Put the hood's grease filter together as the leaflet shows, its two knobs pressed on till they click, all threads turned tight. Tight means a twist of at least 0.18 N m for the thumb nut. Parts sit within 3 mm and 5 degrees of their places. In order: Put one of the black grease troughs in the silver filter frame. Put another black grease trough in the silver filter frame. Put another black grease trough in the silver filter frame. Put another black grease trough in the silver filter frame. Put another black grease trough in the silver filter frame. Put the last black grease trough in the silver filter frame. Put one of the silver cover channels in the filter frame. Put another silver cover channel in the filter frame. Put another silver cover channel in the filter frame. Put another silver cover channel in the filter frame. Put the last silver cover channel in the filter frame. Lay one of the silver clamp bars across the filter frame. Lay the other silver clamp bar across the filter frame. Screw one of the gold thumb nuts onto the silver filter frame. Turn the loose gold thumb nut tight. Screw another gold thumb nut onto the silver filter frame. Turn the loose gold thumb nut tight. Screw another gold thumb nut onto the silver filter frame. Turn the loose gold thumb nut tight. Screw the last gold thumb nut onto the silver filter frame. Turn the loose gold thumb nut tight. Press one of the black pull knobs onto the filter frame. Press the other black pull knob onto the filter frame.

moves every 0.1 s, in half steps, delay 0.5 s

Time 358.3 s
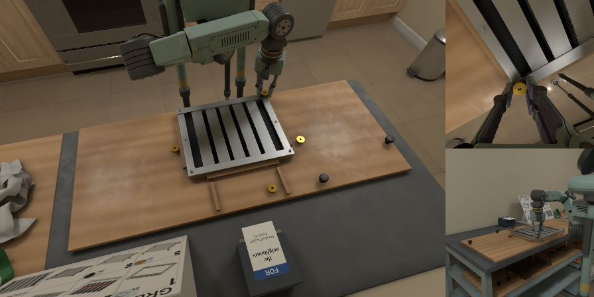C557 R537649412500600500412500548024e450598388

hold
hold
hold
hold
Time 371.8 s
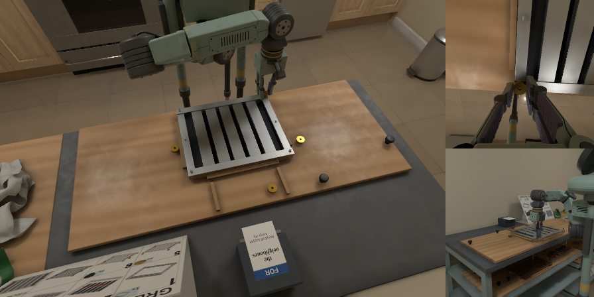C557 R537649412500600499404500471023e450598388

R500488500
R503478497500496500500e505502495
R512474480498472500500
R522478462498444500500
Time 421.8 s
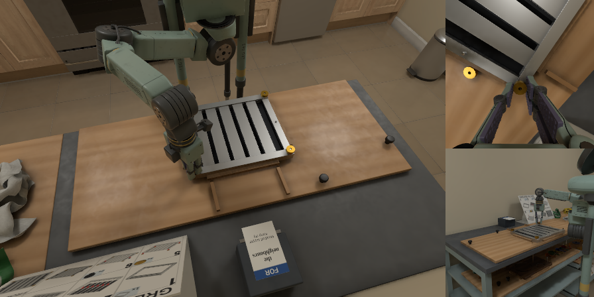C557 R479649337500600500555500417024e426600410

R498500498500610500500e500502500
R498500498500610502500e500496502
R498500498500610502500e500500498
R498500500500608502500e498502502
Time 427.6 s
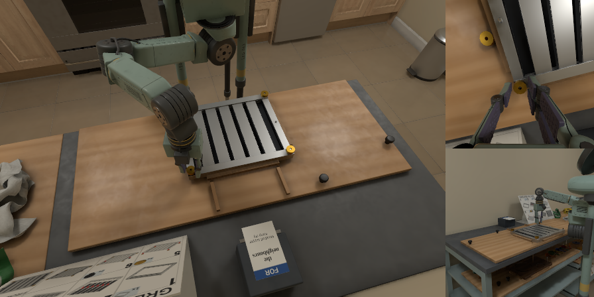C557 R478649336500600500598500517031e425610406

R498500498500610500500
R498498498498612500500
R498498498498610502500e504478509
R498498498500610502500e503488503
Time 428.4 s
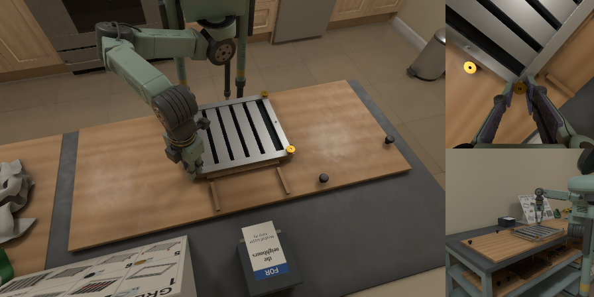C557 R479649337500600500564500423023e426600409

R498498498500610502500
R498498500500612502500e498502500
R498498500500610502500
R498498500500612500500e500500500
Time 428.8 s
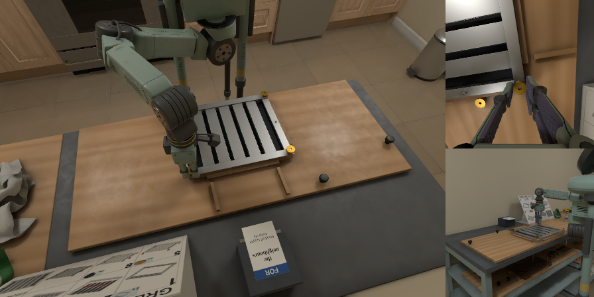C557 R479649337500600501488501401023e427600409

R498498500498612500500e500500502
R498498500500608502500e496510499
R498498500500608502500e498506498
R498498500500610500500
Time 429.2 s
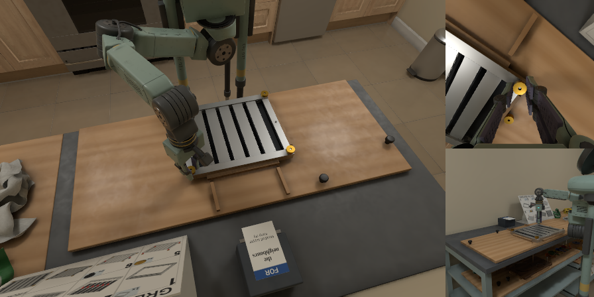C557 R479649337500600501420500440023e427600409

R498498500500612500500e502496500
R500498500500610500500
R500498500500608500500e498506498
R500498500500608500500
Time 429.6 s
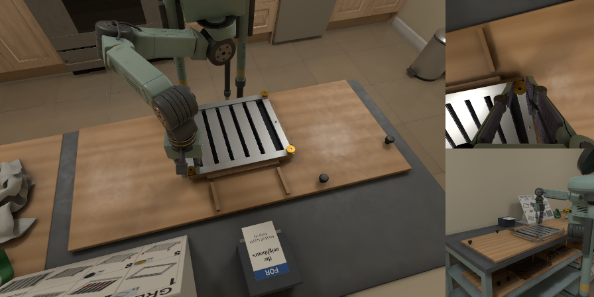C557 R479649336500600500401500517023e426601409

R500498500502610500500e500500498
R500498500500610500500e503500497
R500498500500610500500
R500498498500602500500
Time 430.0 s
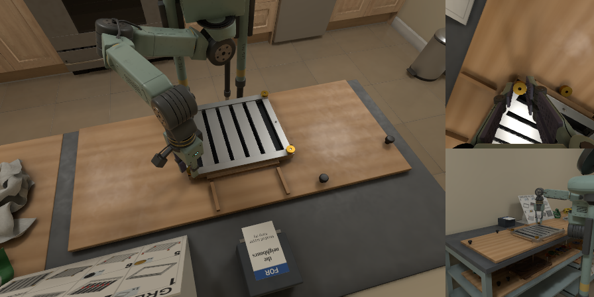C557 R478649337500600500445500583023e426600410

R500498498500566500500
R500498498500522500500
R500498498500504500500
hold
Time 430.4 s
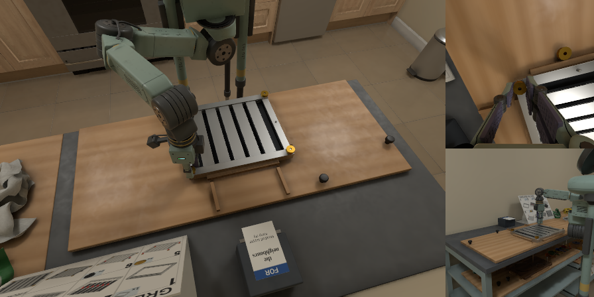C557 R478649337500600500522500597023e427599410

R500498498500492500510
R500498498500456500507
R500498498500414500500e490532488
R500502500500394500500
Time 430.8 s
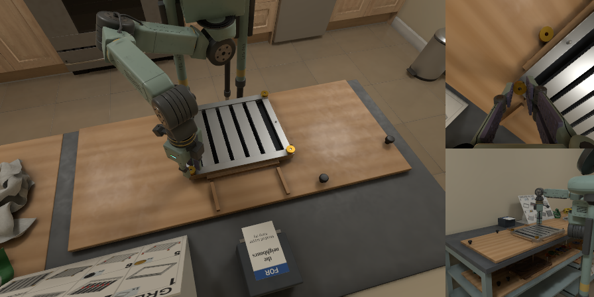C557 R478649337500600500550500587023e428596411

R500502500500394500500
R500500500500392500500
R500500500500394500500
R500502500500392500500
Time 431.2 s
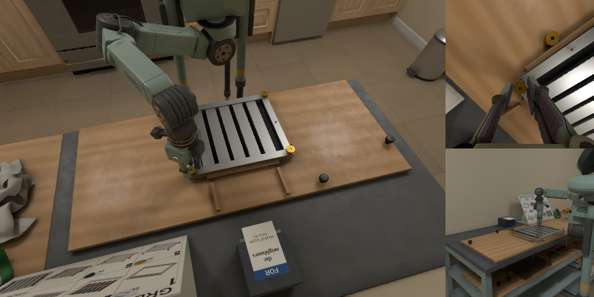C557 R478648336500600500520500598031e427599410

R502500500500394500500
R502500500500392500500e499508496
R500500500500394500500
R498500502500394500500e500504498
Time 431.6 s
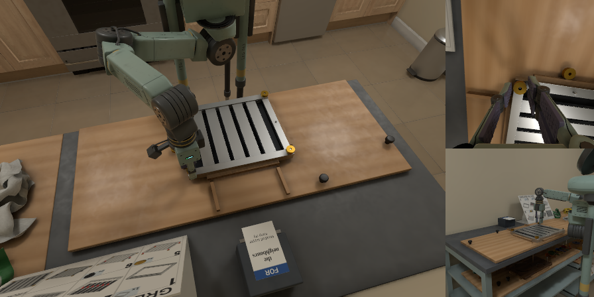C557 R478649337500600500444500583031e425606407

R500502500500392500500e501492504
R500500500500394500500
R500500500500394500500e500498500
R500502500500392500500e499494504
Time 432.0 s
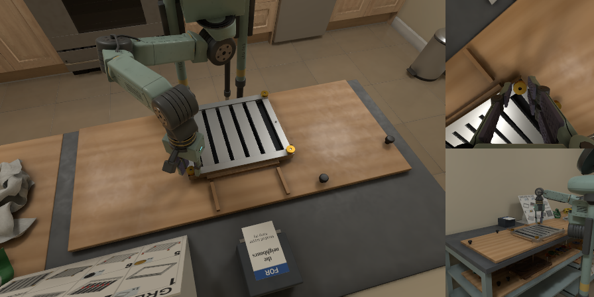C557 R478649336500600500402500518031e425609406

R500500500500392500500
R500500500500394500500e500504498
R500500500500392500500e502496500
R500500500500392500500
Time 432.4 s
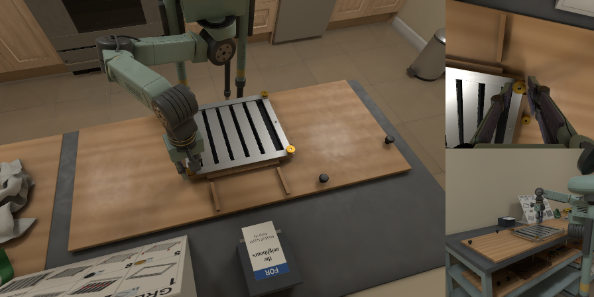C557 R478649336500600500419500442031e425609406

R500500500500392500500e500496502
R500502500500392500500
R500498500500392500500e500500500
R500500500500394500500e502492502
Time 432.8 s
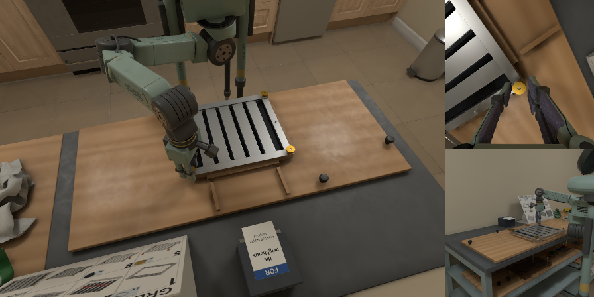C557 R478649337500600500485500401031e425609406

R500500500500394500500
R500500500500392500500e498508498
R500502500500394500500e502492502
R500500500500394500500
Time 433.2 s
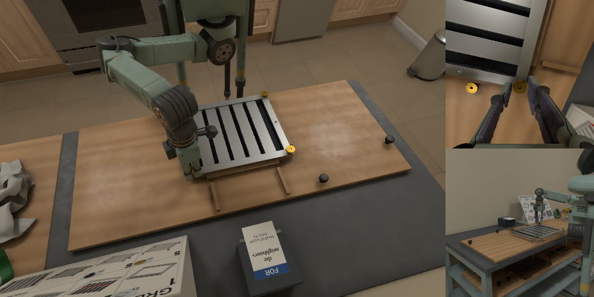C557 R479649337500600500553500415031e425609406

R500498500500406500489
R500500500500482500500
R500502500500560500500
R498500500500602502500e503468513
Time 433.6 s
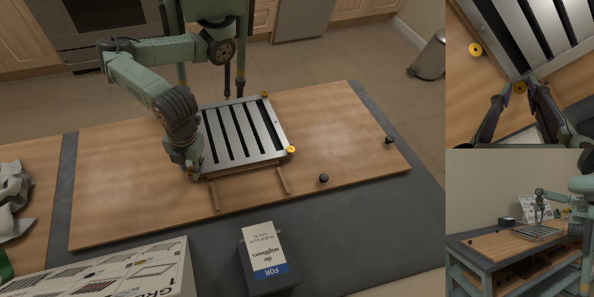C557 R478649336500600500599500487031e425609406

R498500500500608502500
R500500500500610500500
R500500500500608500500
R500500500500608500500
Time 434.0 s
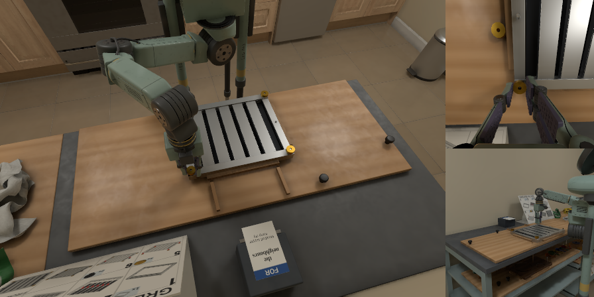C557 R479649337500600500600500504024e425610406

R500500500500606500500e501490504
R500500500500606500500
R500500500500606500500e502496498
R500500500500606500500e500502498
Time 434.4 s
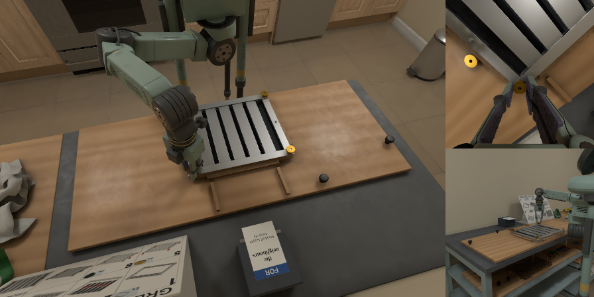C557 R479649337500600500572500431024e426603408

R500500498500608500500e502498500
R500500498500610500500e500502498
R500500498500610500500
R500500498500608500500e498504498
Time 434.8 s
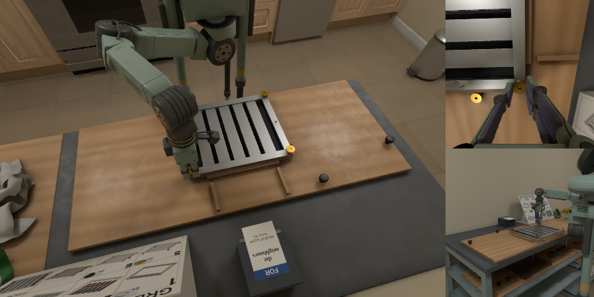C557 R478649337500600500502500400024e426600409

R500500498500606500500
R500500498500608500500e500502498
R498500498500610500500e500504498
R498500498500606502500e502498498
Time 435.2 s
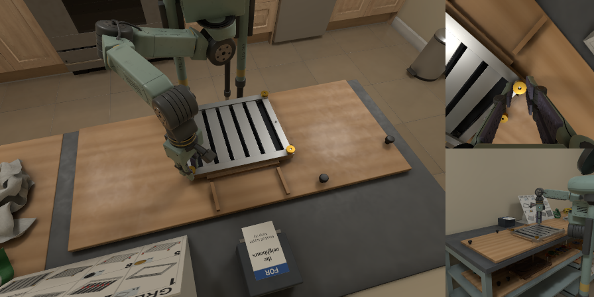C557 R478649337500600500429500430024e427600410

R498500498500606502500e500500500
R498500498498608502500e502494502
R498500498498608500500e498504500
R498500498500608500500e500498500
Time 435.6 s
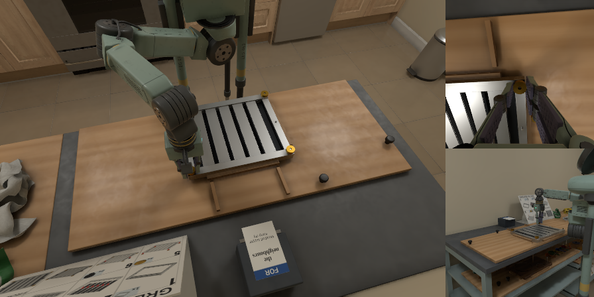C557 R479649337500600501400500502024e426601409

R498498498500610500500e500500498
R498498498500608502500e500500500
R498498498500606502500
R498498498500606502500e503488505
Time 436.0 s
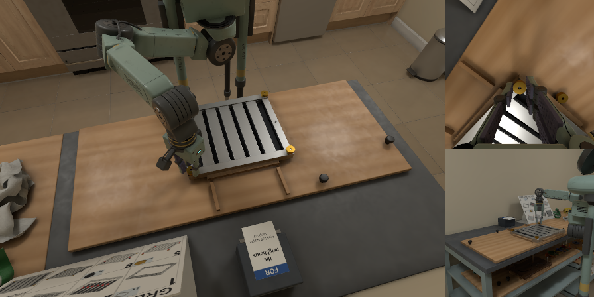C557 R479649337500600500431500572024e426600409

R498498500500602500500e502498498
R498498500500564500500
R498498500500524500500
hold
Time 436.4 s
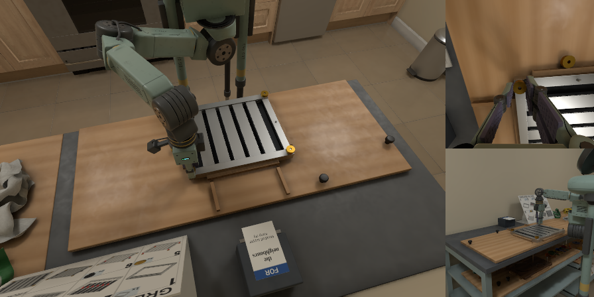C557 R479649337500600500503500600024e427599410

hold
R498498500500458500510
R498498500500414500507
R498498500500394500500
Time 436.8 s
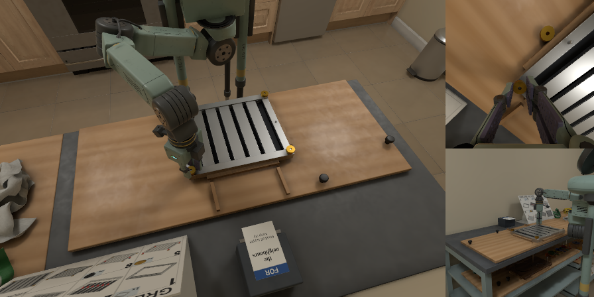C557 R479649337500600500550500587024e427599410

R500502500500396500500e493536486
R500502500498396500500
R500502500500396500500
R502500500500394500500
